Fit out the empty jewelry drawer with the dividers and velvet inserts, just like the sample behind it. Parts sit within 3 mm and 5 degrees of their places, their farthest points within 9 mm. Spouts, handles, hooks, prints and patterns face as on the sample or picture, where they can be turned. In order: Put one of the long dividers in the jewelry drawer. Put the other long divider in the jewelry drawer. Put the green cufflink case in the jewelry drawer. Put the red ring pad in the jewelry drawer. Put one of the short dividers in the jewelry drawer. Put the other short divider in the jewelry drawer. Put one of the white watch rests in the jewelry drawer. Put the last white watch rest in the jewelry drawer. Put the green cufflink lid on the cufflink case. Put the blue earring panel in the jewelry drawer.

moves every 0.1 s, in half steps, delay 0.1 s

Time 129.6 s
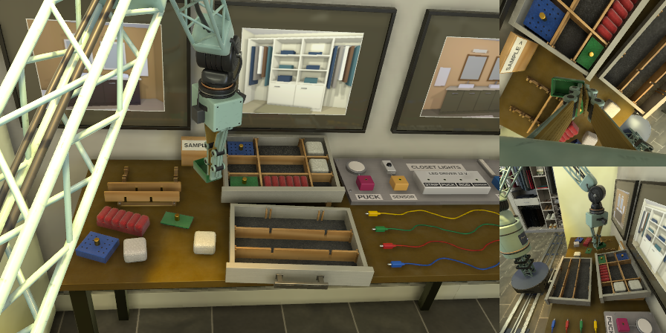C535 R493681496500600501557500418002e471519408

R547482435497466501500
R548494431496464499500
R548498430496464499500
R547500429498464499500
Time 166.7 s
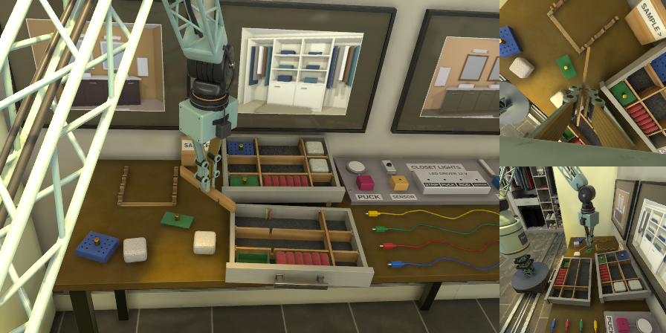C535 R492684483500600503575498566003e473512402

R592500452498548499500
R592502452498548499500
R592500452500546500500
R588506455500544500500
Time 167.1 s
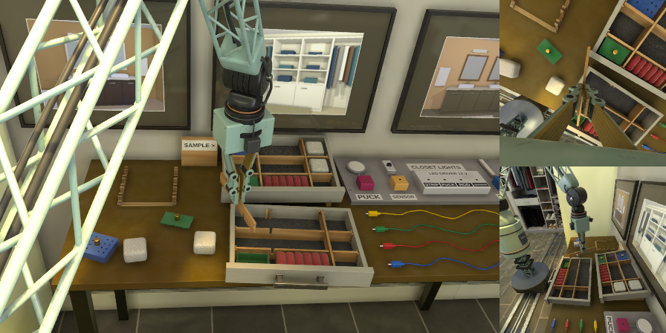C535 R512684473500600503594499534003e486510396

R582512455500544500500
R566522465498536499500
R545530477499522497500
R525528489499512497500
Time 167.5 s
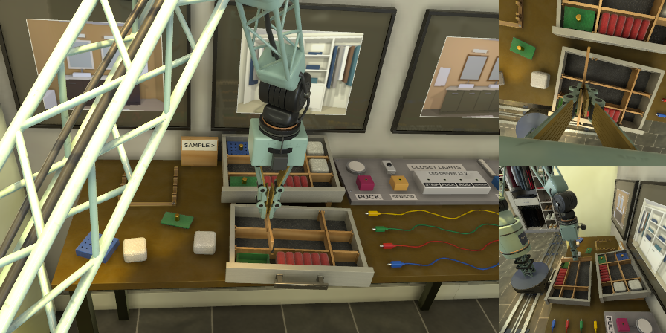C535 R528687464499600504600501506003e496512394

R508520494
R500510500
R497504501
hold
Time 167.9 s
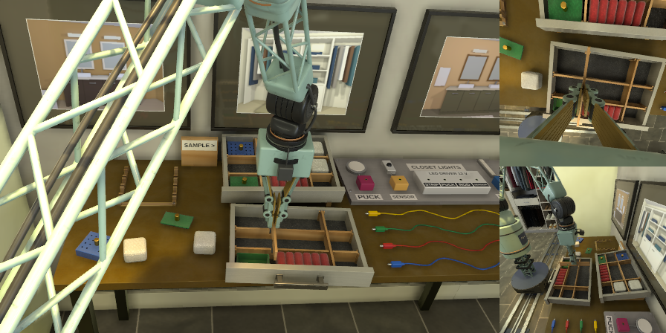C535 R530691463500600503600500502003e497514395

hold
hold
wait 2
R502504501
R503508499
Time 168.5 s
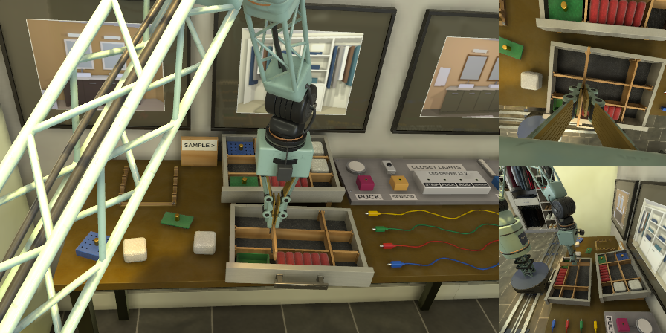C535 R530691463500600503600500502003e497514395

R503514499502502501500
R500514500
R499514497
R499510496
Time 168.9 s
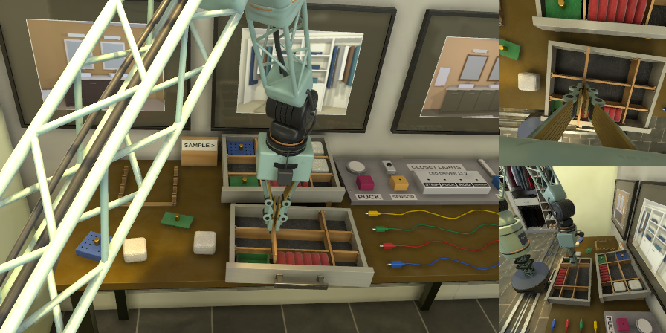C535 R530694463500600504600500501003e498515395

R501506496
R501504496498500499500
R501506498494500498500
R500508500492500499500
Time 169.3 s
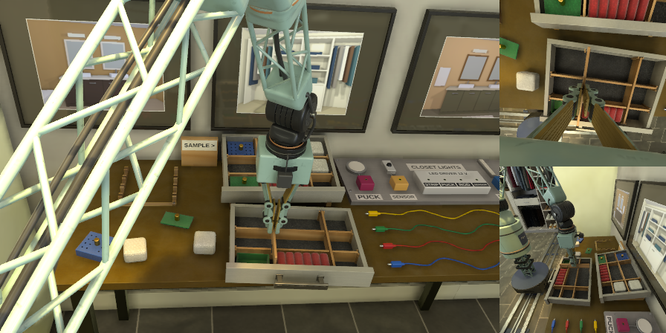C535 R530695462500600503600500501003e498517396

hold
R500502500
hold
R500500500
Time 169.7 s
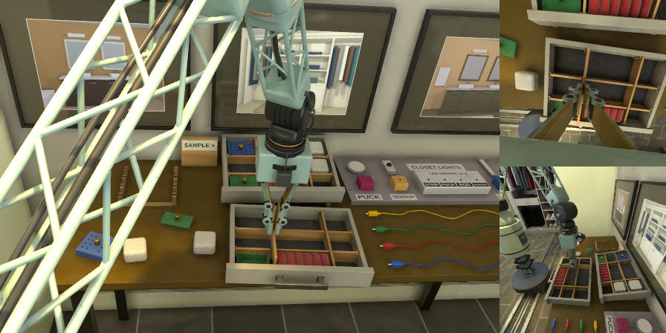C535 R530696462500600500600500501003e498518398

hold
R500504500
R500508500
R498516499
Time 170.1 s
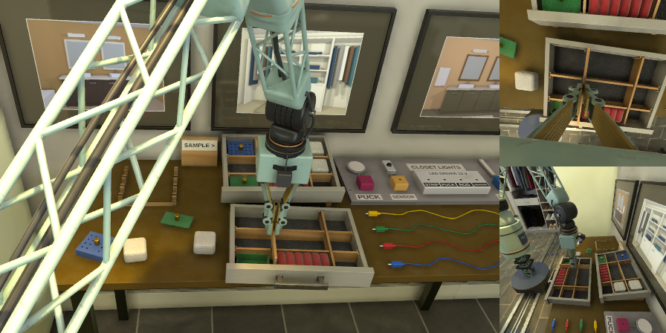C535 R530697462500600500600500501003e498518398

R500524500
R500534500
R500538500
R500530500
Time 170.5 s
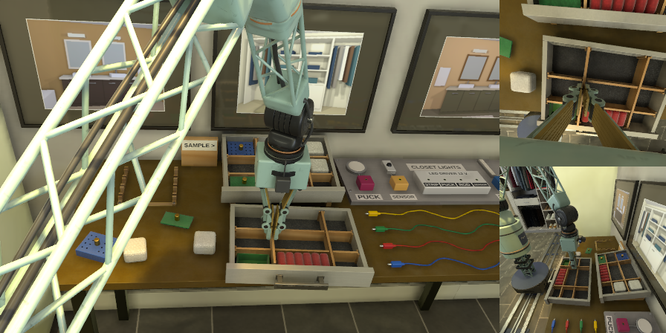C535 R530702462500600500600500502003e499521400

R500518500
hold
hold
hold
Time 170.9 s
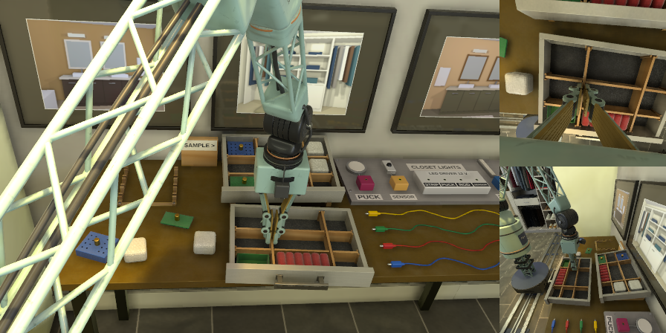C535 R530705462500600500600500502003e500524401

R500500500500500500500
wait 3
R500500500500500500540
R500500500500500500540
R500500500500500500540
R500500500500500500540
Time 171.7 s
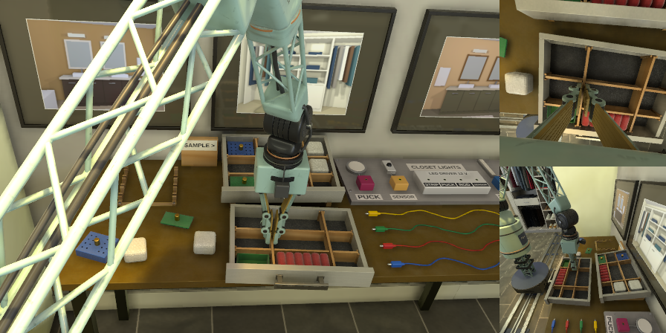C535 R530705462500600500600500502017e500524401

R500500500500500500540
R500500500500500500532
hold
hold
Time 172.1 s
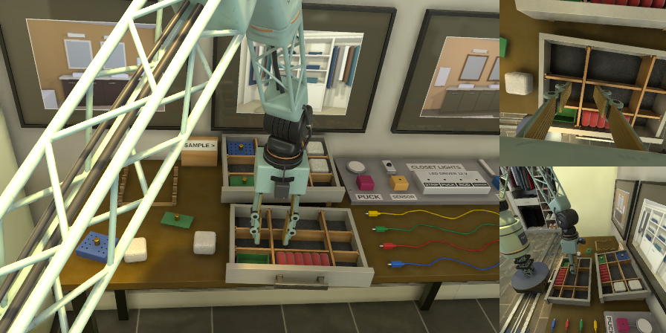C535 R530705462500600500600500502068e500524401

R500498500
R500486500
R500470500
R494448498500502500500
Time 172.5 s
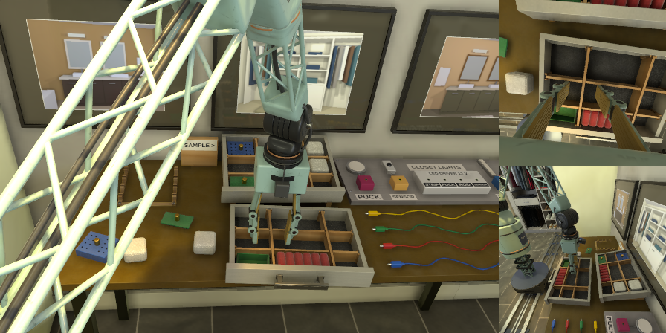C535 R530704462500600500600500502071e500523401

R484432497500508500500
R454440493500522500500
R423462490498536499500
R401484487497544501500
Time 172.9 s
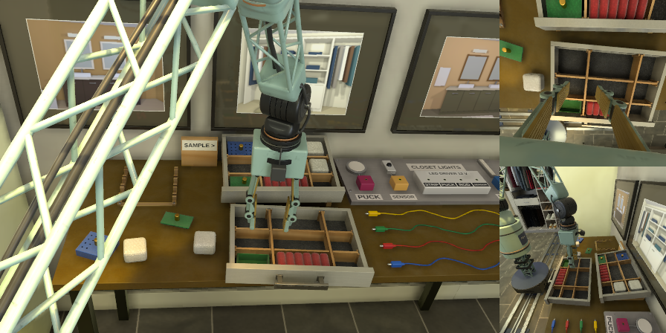C535 R526691461500600501600500493071e494513395

R396492485497548501500
R395498487499548502500
R393500486499548502500
R394500484499548502500
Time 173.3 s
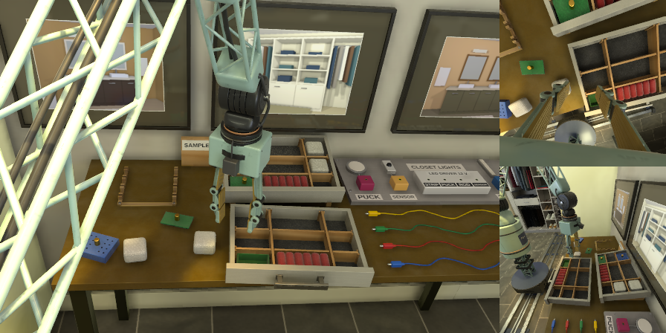C535 R503688459501600500591499459071e480506395

R393500486499548504500
R394502484499548504500
R394502484499548504500
R392500483499548504500
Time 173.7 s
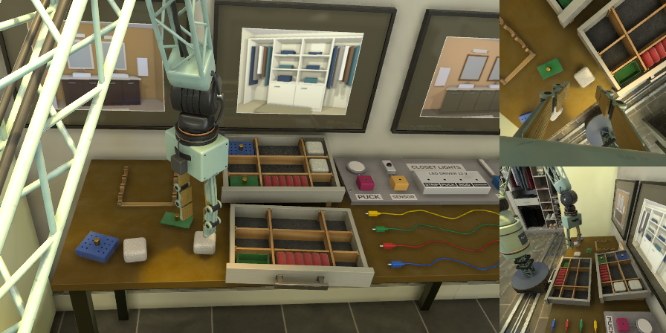C535 R477689455502600500566499425071e462502396

R393502486499548504500
R399508486499546504500
R408514486499544504500
R427522491499534504500
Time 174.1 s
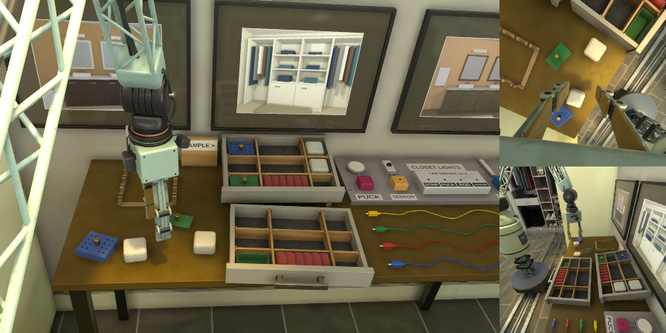C535 R454689452502600500535500406071e447501397

R450530492499522504500
R474528496499512504500
R492518499
R500508500
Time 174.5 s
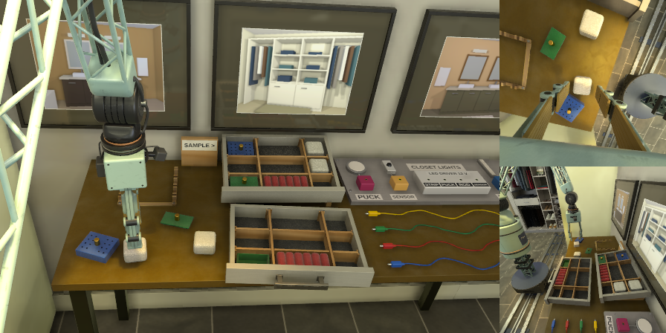C535 R445694450501600499521499402071e443503400

hold
hold
hold
hold
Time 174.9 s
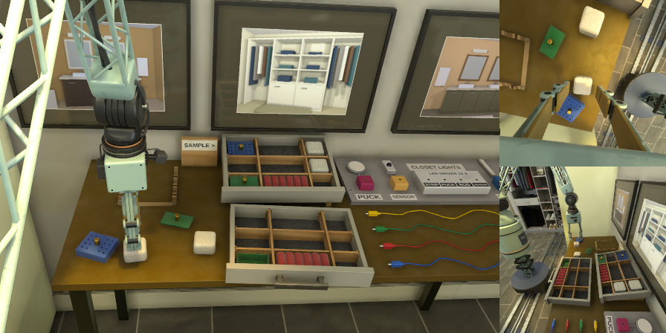C535 R445695450500600499521499402071e443504400

hold
hold
R500514500
R500528500500498500500
R500536500
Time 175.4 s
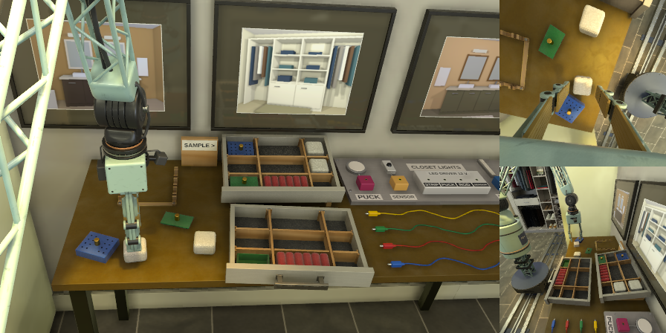C535 R445697450500600499521499402071e443505401

R500532500
R500524500
R500516500
hold
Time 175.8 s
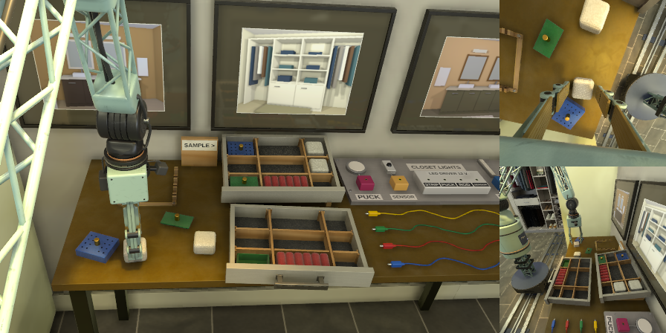C535 R445704450500600499522499402071e444510405

hold
hold
R500500500500500500475
hold
hold
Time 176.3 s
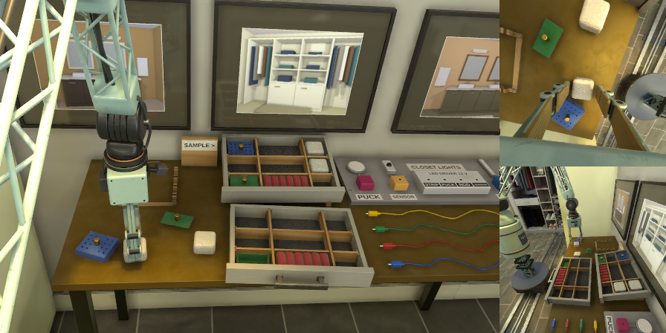C535 R445704450500600499521499402070e444511406

hold
hold
hold
R500490500
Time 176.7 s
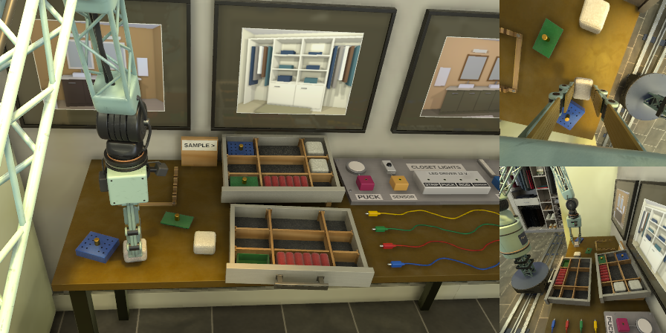C535 R445704450500600499521499402046e444511406

R500474500
R502452501
R508432501
R531430502
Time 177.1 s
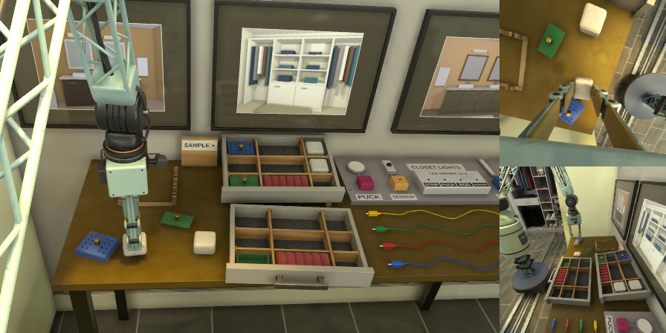C535 R445697450500600500522500402046e444506402

R563444506499502502500
R587468510497506501500
R601486508
R604496509500504500500
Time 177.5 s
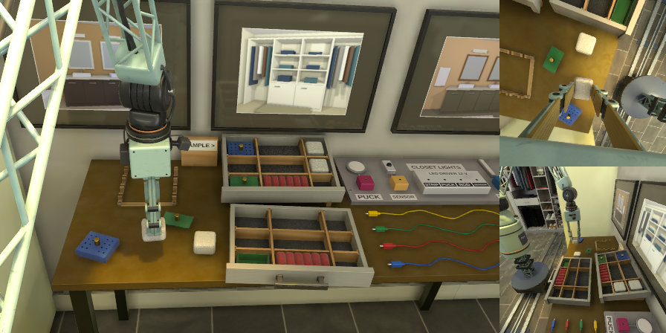C535 R460686452499600499519499402046e452499394

R606500510501506498500
R604500509
R604500509501504496500
R607502508499506496500
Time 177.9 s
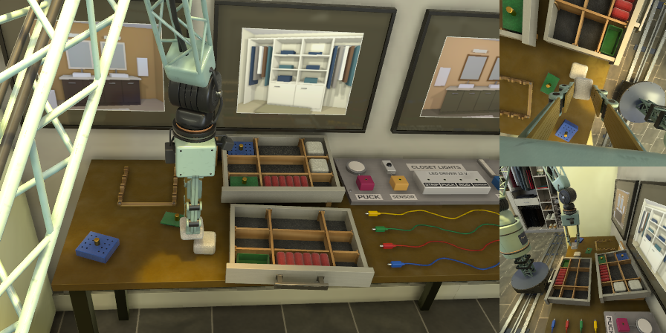C535 R483685453498600499516500401046e467500393

R606502510
R606502510501504498500
R607500508501506496500
R607500508501506496500
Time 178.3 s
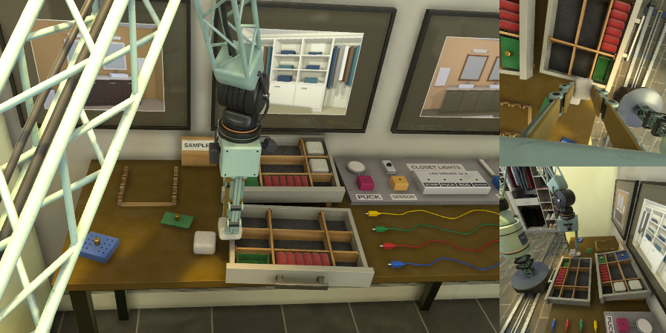C535 R506685455498600499513499401046e481504393

R604502511501504496500
R606500510501504496500
R604502509501504496500
R605502507501506496500
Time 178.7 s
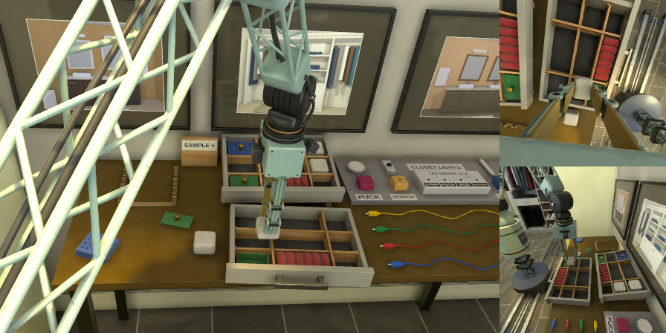C535 R529685457498600499509499400046e495509391

R604500509501506496500
R604500509501504496500
R604502509501504496500
R602504508501504496500
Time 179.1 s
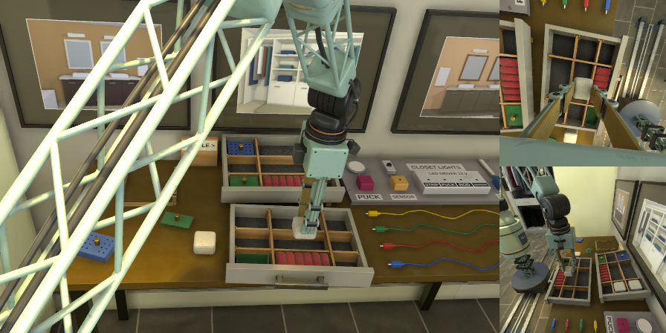C535 R553685459498600499506499400046e508515390

R598506509501504496500
R584508509501504496500
R563512506
R539514504501502496500
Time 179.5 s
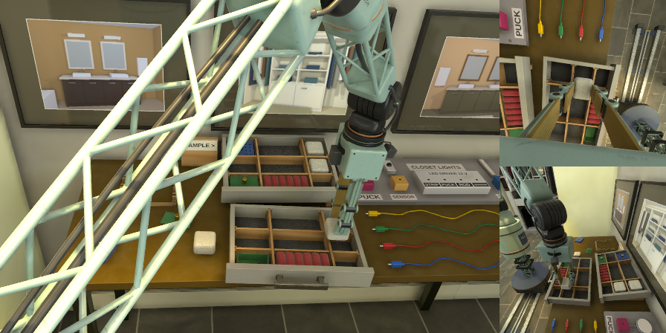C535 R572687460498600499502499400046e520524389

R516514501
R504508501
R500504500
hold
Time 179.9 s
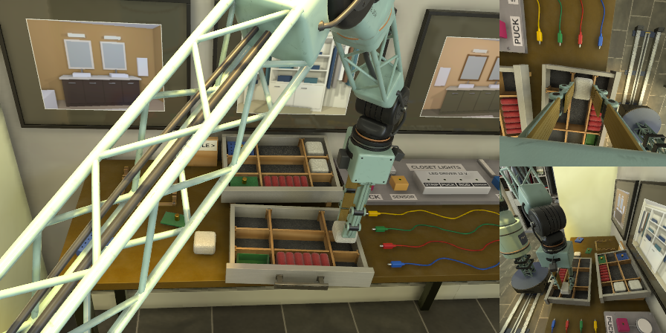C535 R576689460499600499502499400046e523527390

R499500502501500498500
hold
hold
hold
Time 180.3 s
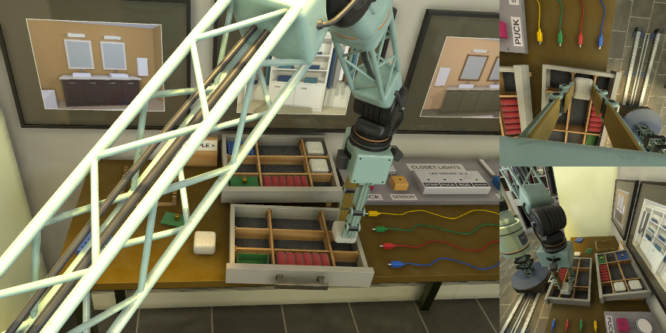C535 R576689461500600499502499400046e523527390

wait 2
R501510498
R501520498
R501528498
R501530498
R500532500
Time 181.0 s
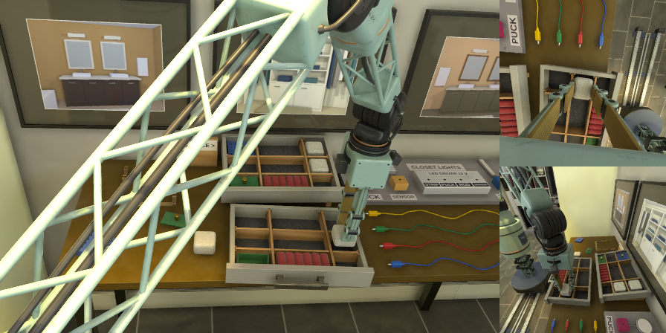C535 R576693460500600499502499400046e523529391

R500530500
R500522500
R500514500
R500508500
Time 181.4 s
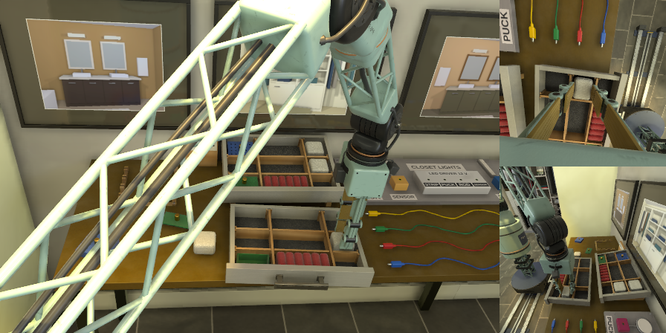C535 R576699460500600499502499400046e525533392

hold
hold
R500500500500500500515
hold
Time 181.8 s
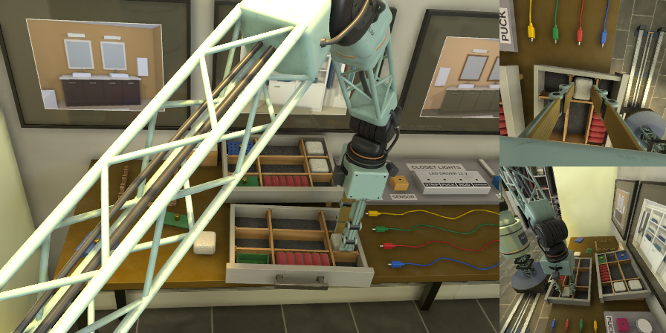C535 R576700460500600499502499400046e525534393

hold
hold
R500496500
R500480500
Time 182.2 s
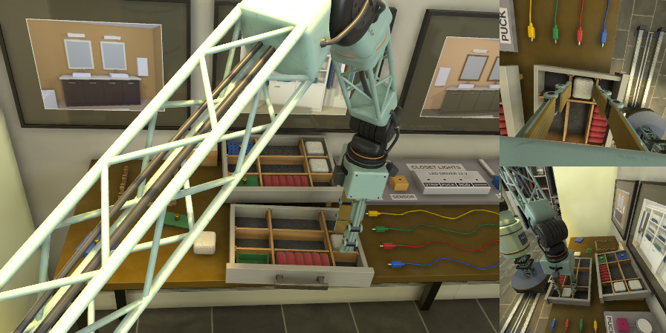C535 R576700460500600499502499400061e525534393

R496462499
R482446498
R464440501
R433454499
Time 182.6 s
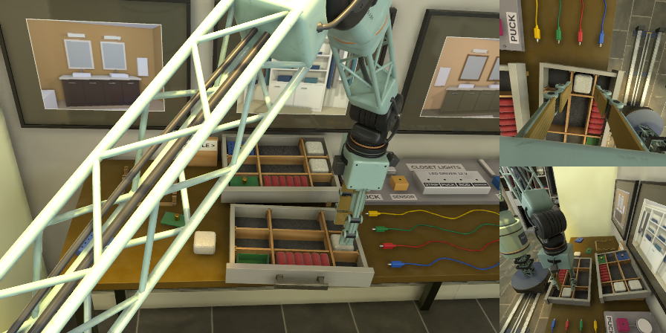C535 R572689460500600500502500400061e521525390

R408476499
R395492499
R391498498
R391500498
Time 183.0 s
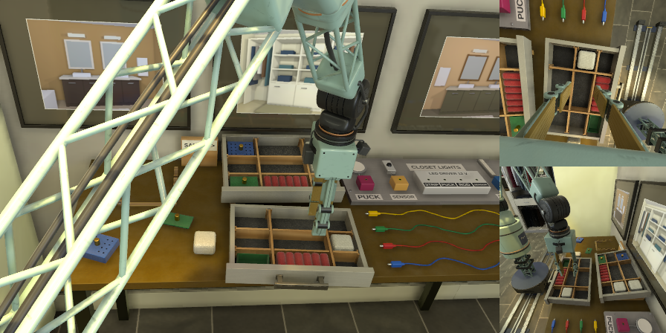C535 R554686460501600500502500400061e511518390

R389500497
R391500500
R391500498
R391500498
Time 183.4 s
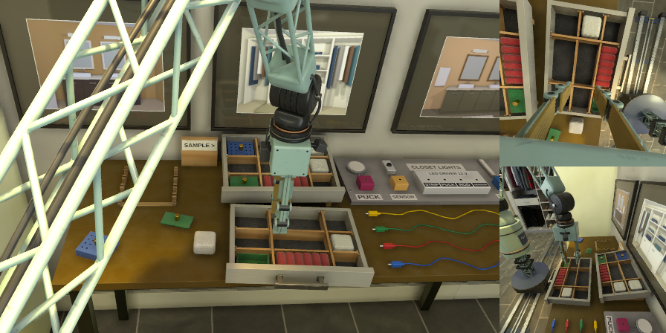C535 R530686460501600500502500400061e497511392

R389500497
R391502498
R395506499
R401512499
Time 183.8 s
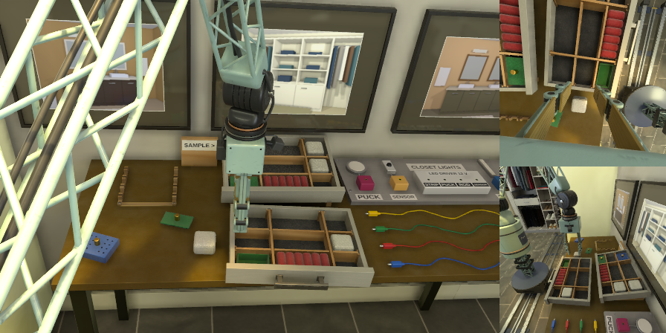C535 R506686459502600500502500400061e483506394

R410522500
R435534500
R460538500
R485532501501500504500
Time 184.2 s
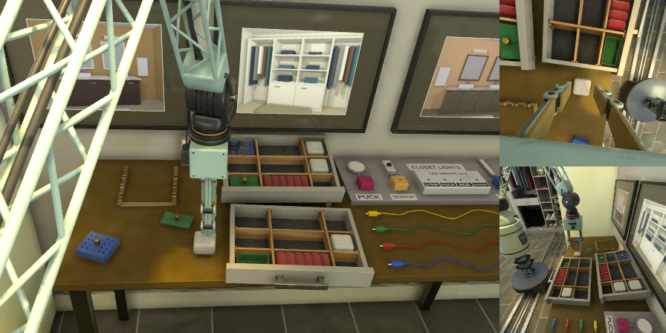C535 R489692459501600499502499400061e472507398

R496520499
hold
hold
hold
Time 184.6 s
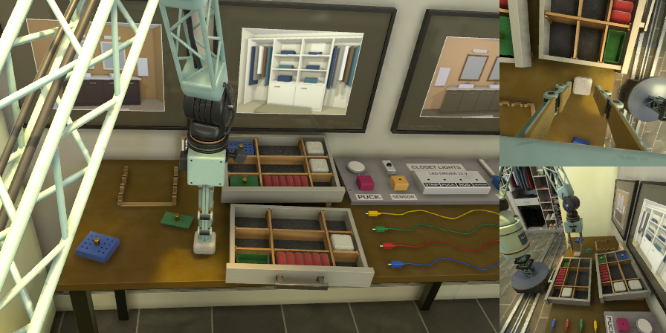C535 R488696459500600500502500400061e472510401

hold
hold
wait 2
R499514502500500500509
R497528501
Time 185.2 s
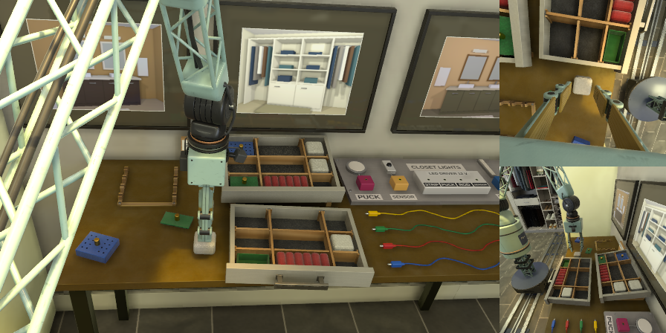C535 R488696459500600500502500400061e472510401

R497538501
R500534500
R500524500
R500512500
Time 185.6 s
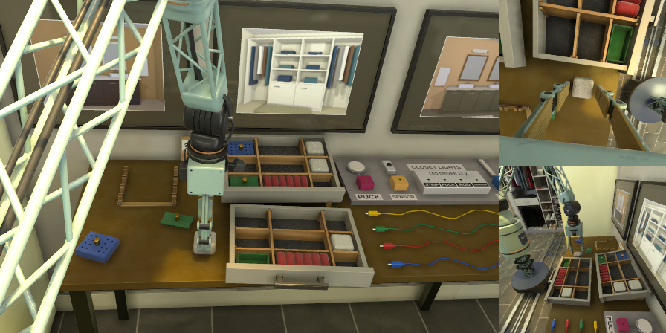C535 R488704459499600499502499400070e473515405

R500504500
hold
hold
hold
R500500500500500500476
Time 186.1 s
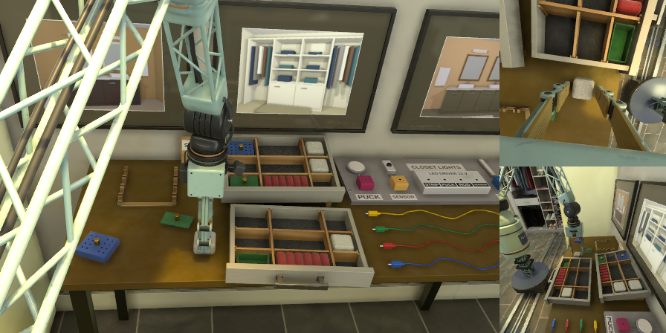C535 R488704460500600500502500400070e473516405

hold
hold
hold
hold
hold
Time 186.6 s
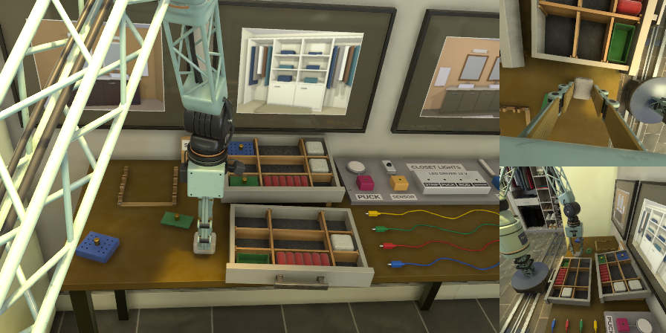C535 R488704460500600500502500400046e473516405

R500498500
R500486500
R500468500
R504444501
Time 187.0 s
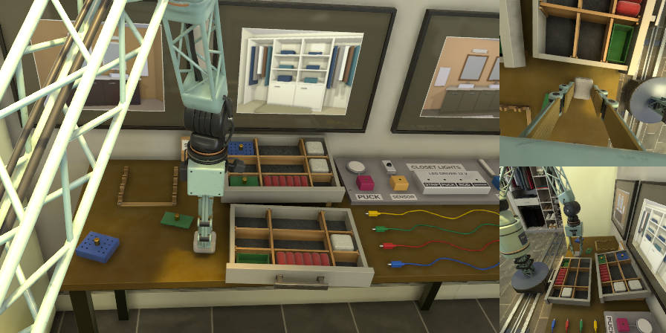C535 R488701459500600500502500400046e473513404

R513428504
R539436509
R566454516
R586476520
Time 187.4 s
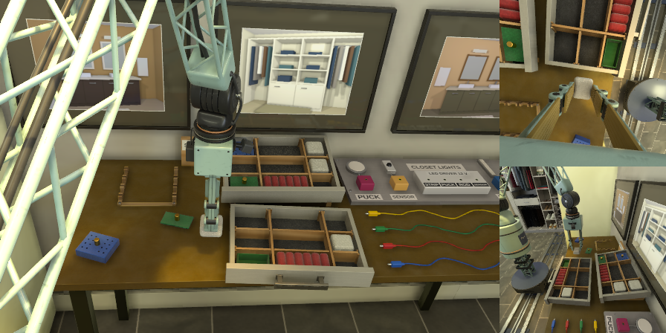C535 R493688461500600500502500400046e473507398

R594488522
R597496524
R598500522
R600502522
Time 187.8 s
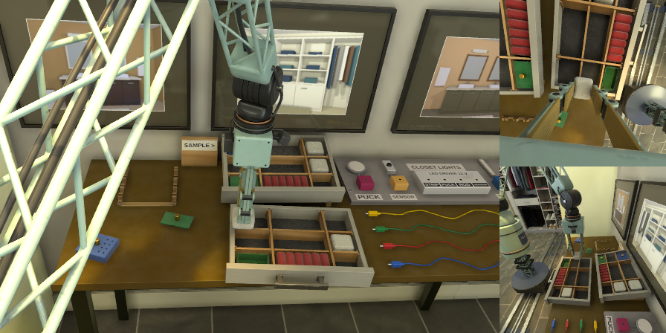C535 R514685465498600499502499400046e485509396

R599502524
R597502524
R598500522
R598502522
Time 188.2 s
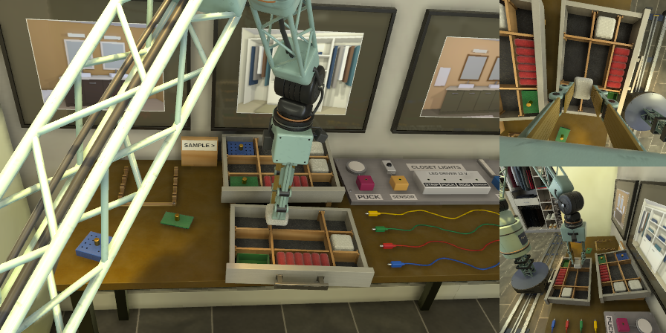C535 R536685470498600499502499400046e498517397

R599502524
R599502524
R598502522
R592504520
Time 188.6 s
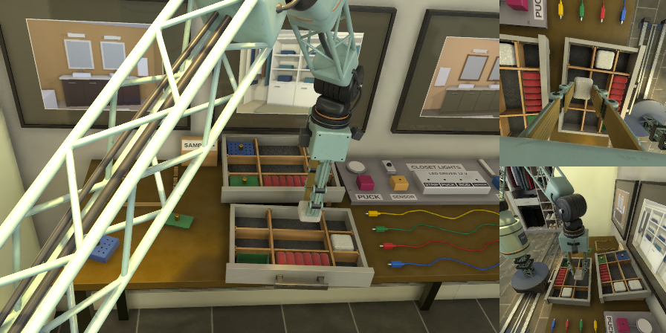C535 R557686475498600499502499400046e510526397

R584508519
R564512517
R545514511
R523514506
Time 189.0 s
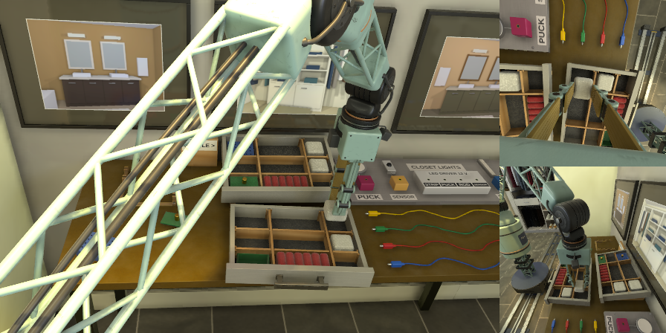C535 R574687479498600499502499400046e520536398

R508512502
R499508502
hold
hold
